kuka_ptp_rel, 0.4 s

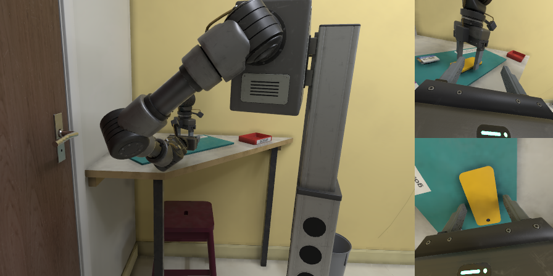R joints 91 38 -122 107 -60 -8 93, 469 -288 886, 0 0 -100, -90 44 0, 78. L joints 52 13 -114 94 29 2 -129, 397 -168 946, 17 -99 0, -99 -17 0, 78. Torso joints 817. Base. Camera -55 878 1214, 32 -92 -23, -94 -34 4

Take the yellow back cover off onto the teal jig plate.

R: PTP_REL {A1 -0.03, A2 -0.01, A3 0.02, A4 0.07, A5 -0.01, A6 -0.08, A7 0.07}
R: GRIP(38.0)
L: PTP_REL {A1 0.00, A2 0.01, A3 -0.01, A4 0.06, A5 0.01, A6 -0.04, A7 -0.05}
